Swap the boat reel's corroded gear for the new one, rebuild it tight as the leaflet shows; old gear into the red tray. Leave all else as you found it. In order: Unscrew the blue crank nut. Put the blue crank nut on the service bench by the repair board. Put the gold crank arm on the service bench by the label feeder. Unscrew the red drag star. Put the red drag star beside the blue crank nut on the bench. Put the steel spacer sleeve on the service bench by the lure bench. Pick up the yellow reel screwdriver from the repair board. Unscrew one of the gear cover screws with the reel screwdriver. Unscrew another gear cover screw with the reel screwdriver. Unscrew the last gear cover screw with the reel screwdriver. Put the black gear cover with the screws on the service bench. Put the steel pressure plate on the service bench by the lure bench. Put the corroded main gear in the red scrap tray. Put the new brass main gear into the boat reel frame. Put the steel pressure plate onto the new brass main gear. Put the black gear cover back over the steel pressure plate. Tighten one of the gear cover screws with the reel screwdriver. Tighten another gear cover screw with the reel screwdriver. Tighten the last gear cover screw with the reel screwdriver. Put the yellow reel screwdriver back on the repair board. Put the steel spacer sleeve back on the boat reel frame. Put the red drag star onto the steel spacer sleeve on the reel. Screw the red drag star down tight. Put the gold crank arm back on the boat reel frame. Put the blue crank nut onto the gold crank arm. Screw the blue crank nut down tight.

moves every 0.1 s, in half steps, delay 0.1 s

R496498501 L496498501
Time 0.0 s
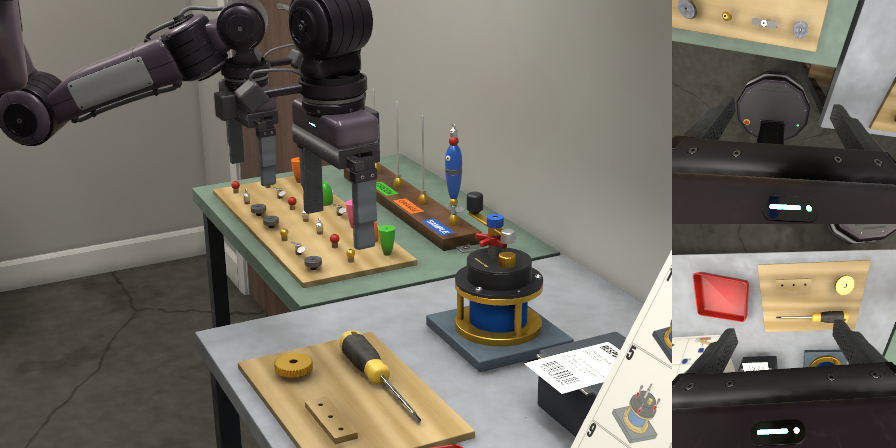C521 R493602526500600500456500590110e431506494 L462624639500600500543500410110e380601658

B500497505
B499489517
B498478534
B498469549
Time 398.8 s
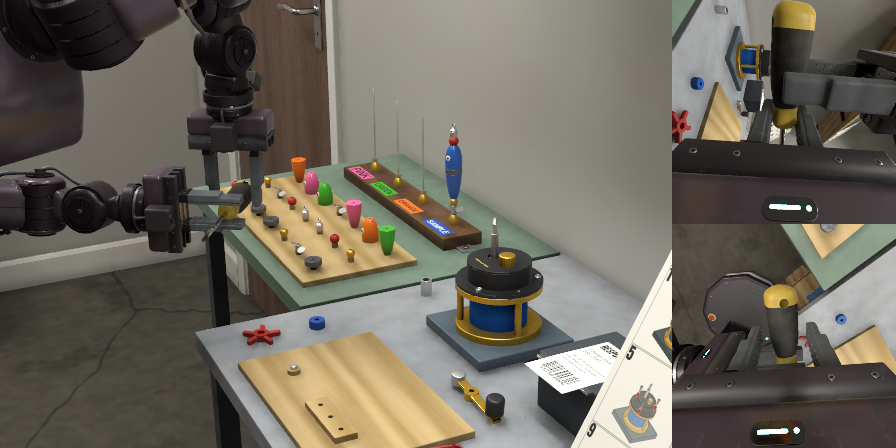C521 R458629619500600500598500480050e495519571 L461627608598500480500400500024e321614600

hold
R498500500
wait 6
R498498500500500500460
R498498500500500500460
R498498500500500500460
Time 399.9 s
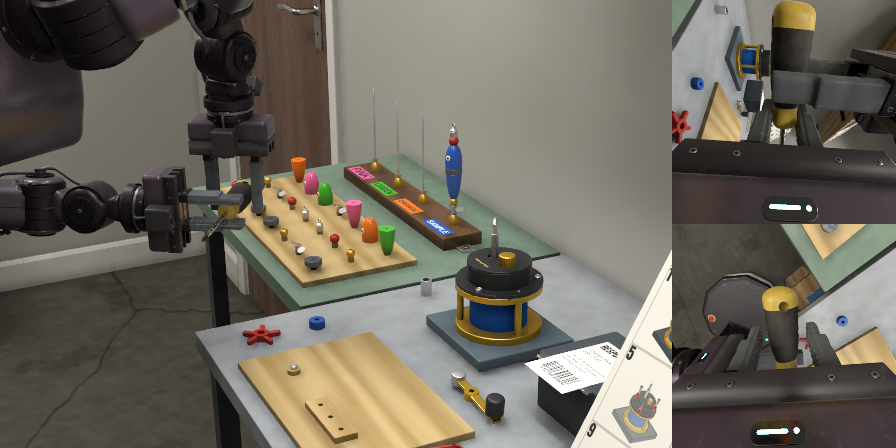C521 R458630619500600500598500480050e495519571 L461627608598500480500400500024e321614600

hold
R498498498500500498460
hold
R498500498500500500500
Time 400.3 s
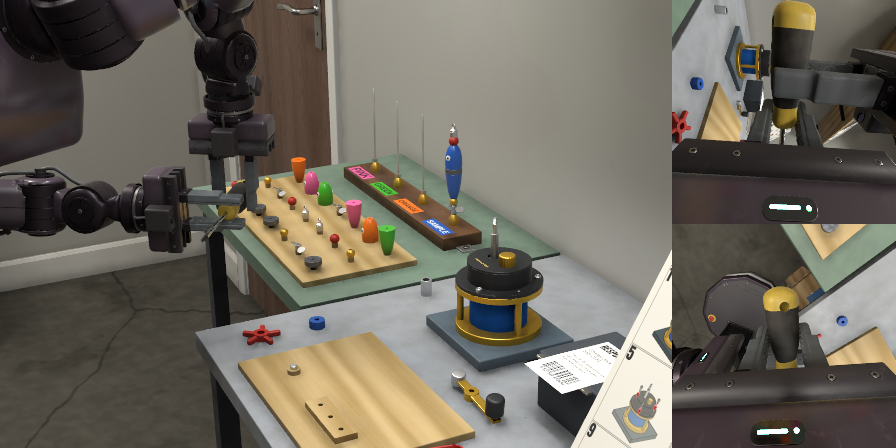C521 R458630619500600500598500479033e495519571 L461627607598500480500400500024e321614600

hold
hold
L498498500
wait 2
L498498500500500500526
hold
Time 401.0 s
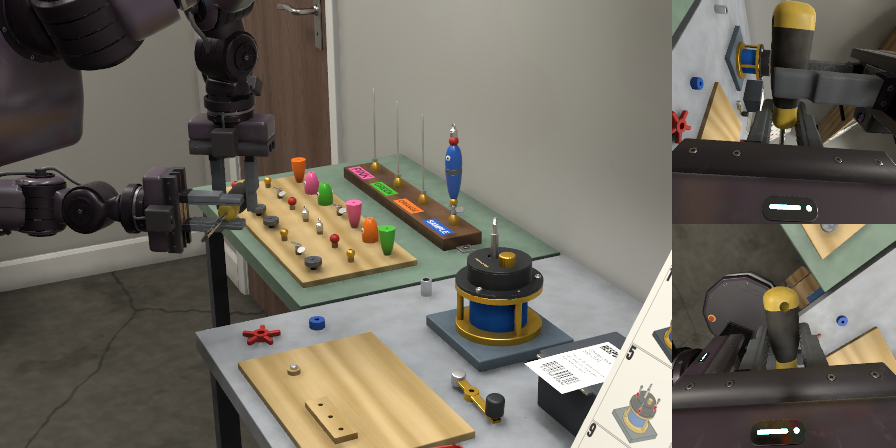C521 R458630619500600500598500479033e495519571 L461627607598500480500400500024e321614600

hold
hold
hold
hold
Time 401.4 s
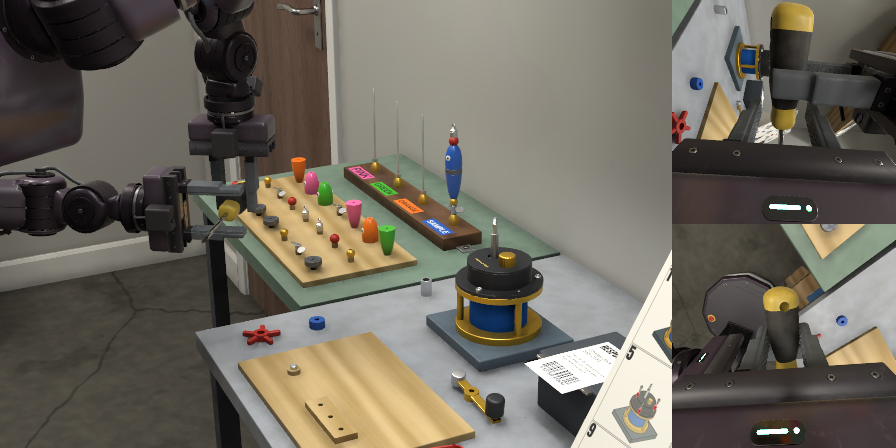C521 R458630619500600500598500479033e495519571 L461627608598500480500400500050e321614600

L490500500
L475500503
L453498509
L430498515
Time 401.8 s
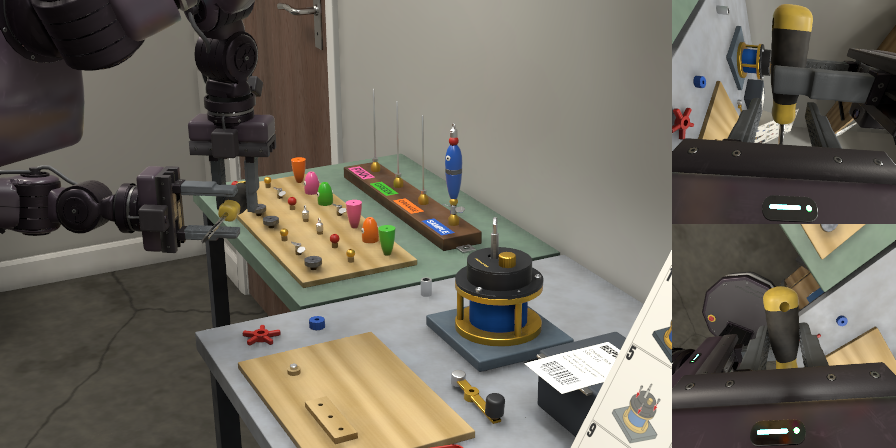C521 R458630619500600500598500480033e495519571 L456627609598500480500400500050e316612600

R496488499 L426498514
R496472499 L445498510
R498456500 L469498504
R500440500e492464478 L488500500
